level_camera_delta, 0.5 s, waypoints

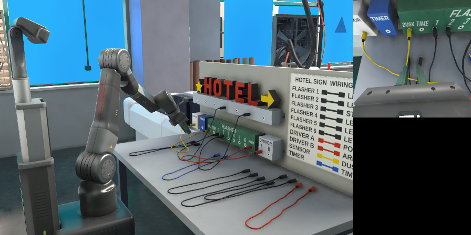R 46 444 1694, 50 82 29, 49 0 -87, 21. Base. Camera 1383, 0 21 98, 100 2 0

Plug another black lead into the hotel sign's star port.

R522545511500500500500 B500500500
